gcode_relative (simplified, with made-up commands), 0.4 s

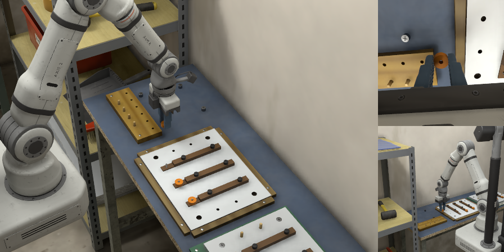R 486 24 70, 0 1 -100, -8 -100 -1, 21. Base. Camera -238 -1203 1344, 41 62 -67, 84 -55 0

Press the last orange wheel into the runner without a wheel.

G91 G1 X-51.8 Y-88.9 Z-4.3 A0.0 B0.0 C0.0 S0.0
